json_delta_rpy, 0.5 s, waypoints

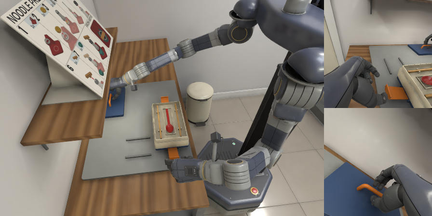R 739 -190 852, 42 0 -91, 91 -1 42, 20, tips 15 30 124, 24 65 125, 6 65 125, -10 40 66, -21 39 59. L 448 248 898, 17 -66 -73, -99 -12 -13, 27, tips 15 -18 124, 15 -75 125, 6 -44 74, -10 -40 66, -21 -39 60. Base. Camera 502 597 1534, -3 -70 -72, -99 10 -5

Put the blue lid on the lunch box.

{"right": {"position": {"x": 0.3, "y": 0.5, "z": 0.5}, "rotation": {"roll": 0.0, "pitch": 0.2, "yaw": -0.2}, "grip": 0.12, "thumb": {"thumb_x": 0.1, "thumb_y": 3.5, "thumb_z": -0.3}, "index": {"index_x": 0.0, "index_y": -5.5, "index_z": 0.1}, "middle": {"middle_x": 0.0, "middle_y": -5.4, "middle_z": -0.3}, "ring": {"ring_x": 0.3, "ring_y": 0.0, "ring_z": 0.9}, "little": {"little_x": 0.5, "little_y": 0.0, "little_z": 0.0}}, "left": {"position": {"x": 0.1, "y": 0.1, "z": 0.3}, "rotation": {"roll": 0.2, "pitch": 0.1, "yaw": -0.1}, "grip": 0.27, "thumb": {"thumb_x": 0.3, "thumb_y": 0.5, "thumb_z": 0.0}, "middle": {"middle_x": 0.5, "middle_y": -0.1, "middle_z": -1.0}, "ring": {"ring_x": -0.3, "ring_y": 0.3, "ring_z": 0.0}, "little": {"little_x": -0.2, "little_y": 0.0, "little_z": -0.5}}, "base": {"forward": -0.4, "left": -0.3, "turn_left": 0.0}}
